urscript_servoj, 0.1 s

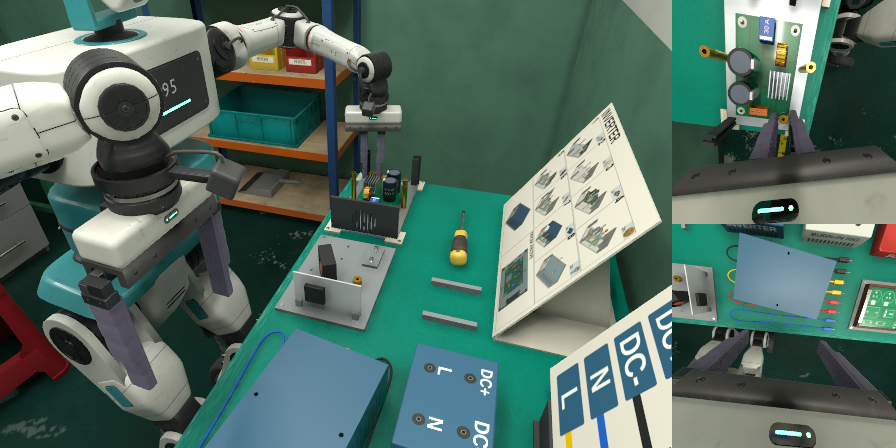R joints 122 65 -102 122 -70 97 -123, 356 -277 208, 0 0 -100, 0 -100 0, 128. L joints 24 89 -33 117 -95 82 -43, 343 429 39, 0 0 -100, -95 -32 0, 23. Torso joints 324. Base. Camera 647 -531 579, -32 76 -57, 93 37 -3
servoj([2.1215, 1.1399, -1.7802, 2.1312, -1.2223, 1.6979, -2.1515]) # right
rq_move(0) # right
servoj([0.4123, 1.5581, -0.5760, 2.0441, -1.6531, 1.4299, -0.7567]) # left
rq_move(209) # left
set_torso([0.324])
set_base([0.000, 0.000, 0.0000])

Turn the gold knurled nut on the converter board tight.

servoj([0.4085, 1.5567, -0.5723, 2.0421, -1.6549, 1.4288, -0.2866]) # left
rq_move(193) # left
